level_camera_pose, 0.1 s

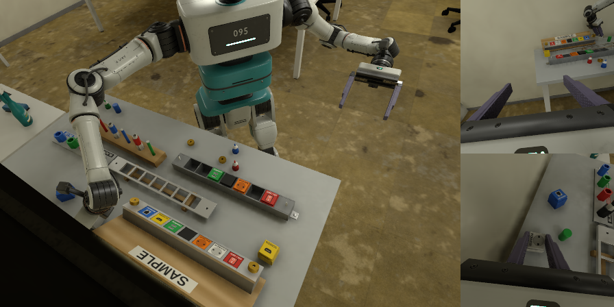R -504 718 382, -61 77 22, 33 0 94, 39. L 383 623 671, -48 32 -82, -86 1 51, 128. Base. Camera 771, -7 77 64, 100 9 0
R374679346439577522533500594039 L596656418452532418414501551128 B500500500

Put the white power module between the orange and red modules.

R375677346439577520532500595030
